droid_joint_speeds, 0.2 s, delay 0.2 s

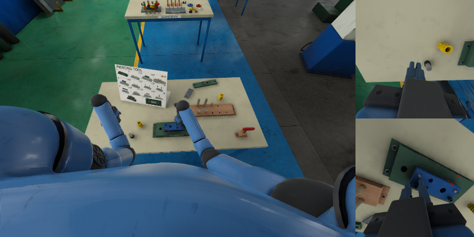R joints -33 19 77 0 -97 165, 478 45 79, 0 1 -100, -75 66 0, 21. L joints 40 11 102 0 -112 -41, 395 479 145, 0 0 -100, -2 -100 0, 5. Torso joints 828. Base. Camera 95 10 875, 46 8 -88, 16 -99 0

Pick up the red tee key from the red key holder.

[0.00, 0.00, 0.04, 0.00, -0.04, 0.00, 0.77, 0.00, 0.00, 0.00, 0.00, 0.00, 0.00, 0.92, 0.000, 0.000, 0.000, 0.00]
